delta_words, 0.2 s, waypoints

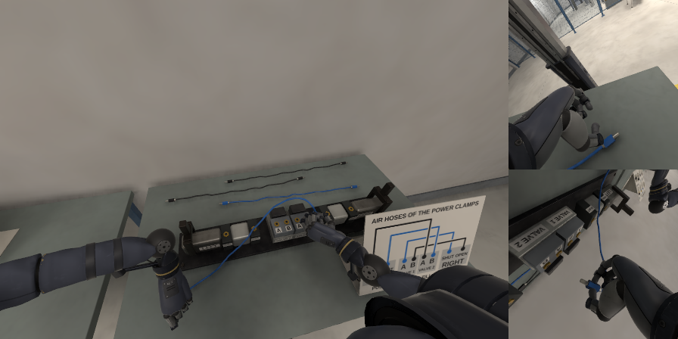R 203 555 344, 4 10 99, -99 12 3, 3, tips 16 33 107, 19 57 108, 6 45 63, -10 43 56, -22 41 51. L -237 677 96, -13 99 -6, -46 0 89, 16, tips 17 -25 107, 17 -68 107, 6 -44 75, -9 -40 66, -21 -39 60. Base. Camera 746, 0 71 70, 100 0 0

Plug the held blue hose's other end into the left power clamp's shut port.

R away 1 tipaway 0 close 3t503516492i503484489m500500501r500499500l500500500 L right 1 tipaway 0 open 1t501501500i500500500m500500500r500500500l500500500 B500500500
